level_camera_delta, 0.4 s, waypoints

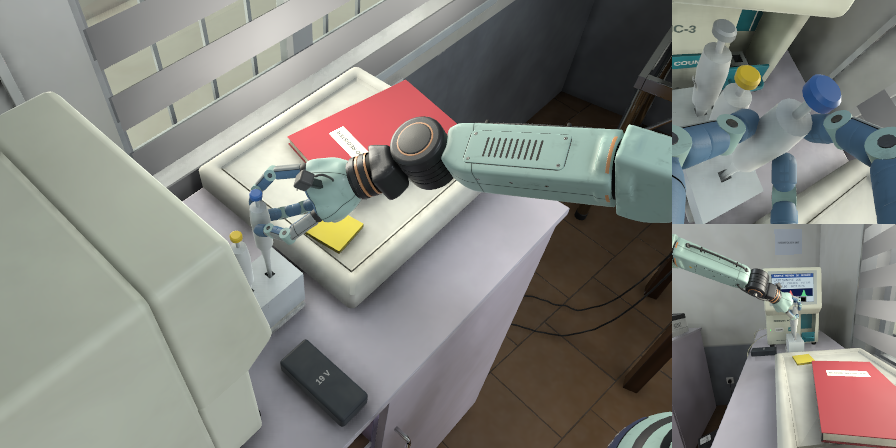R -104 677 558, -88 48 0, -2 -3 100, 28, tips 0 -27 147, 18 11 145, -16 10 145. Camera 911, 0 78 62, 100 0 0

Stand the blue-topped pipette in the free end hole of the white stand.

R500537500499500501485t500516494i499490497m500491498
